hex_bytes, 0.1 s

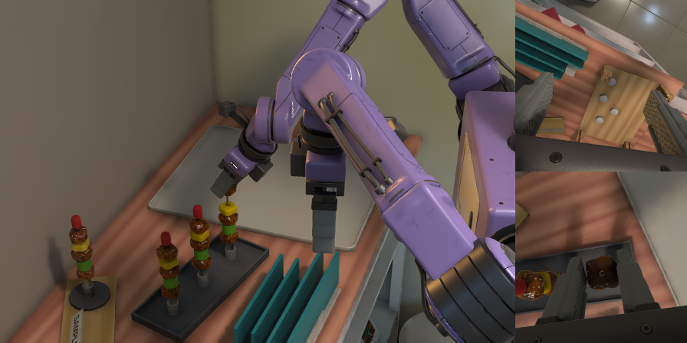R -84 903 1303, -45 84 30, 55 0 83, 34. L 74 687 902, 0 100 0, -11 0 -99, 94. Base. Camera 1089, -1 56 83, 100 3 0

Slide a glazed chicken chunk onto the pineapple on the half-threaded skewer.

7E08048317FD80A802AD8800800800800800800000800800800
